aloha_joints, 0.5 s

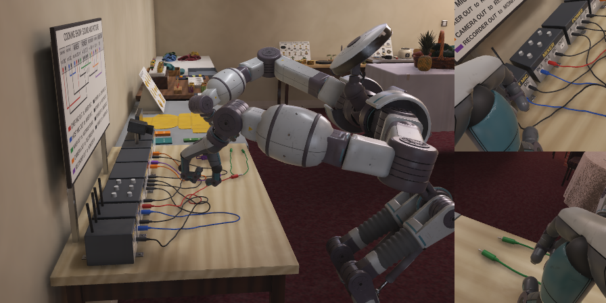R joints 153 51 -130 101 -66 109 45, 619 -420 76, 2 -34 -94, -100 -4 -1, 12, tips 24 35 133, 26 81 135, 9 54 93. L joints 136 73 -88 99 101 -64 -3, 756 408 196, -3 -7 -100, -86 50 -1, 15, tips 24 -34 133, 26 -83 135, 9 -55 93. Torso joints 291. Base. Camera 793 1691 702, -8 -95 -30, -100 9 0
[2.370, 1.272, -1.541, 1.721, 1.765, -1.114, -0.060, 0.13, 0.024, -0.034, 0.133, 0.026, -0.083, 0.135, 0.009, -0.055, 0.093, 2.674, 0.898, -2.274, 1.764, -1.156, 1.907, 0.789, 0.10, 0.024, 0.035, 0.133, 0.026, 0.081, 0.135, 0.009, 0.054, 0.093, 0.291, 0.000, 0.000, 0.000]

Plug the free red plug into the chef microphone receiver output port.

[2.356, 1.193, -1.580, 1.845, 1.797, -1.038, 0.027, 0.13, 0.024, -0.033, 0.133, 0.025, -0.083, 0.135, 0.009, -0.055, 0.093, 2.636, 1.019, -2.232, 1.786, -1.172, 1.938, 0.882, 0.11, 0.024, 0.034, 0.133, 0.026, 0.082, 0.135, 0.009, 0.054, 0.093, 0.290, 0.000, 0.000, 0.000]
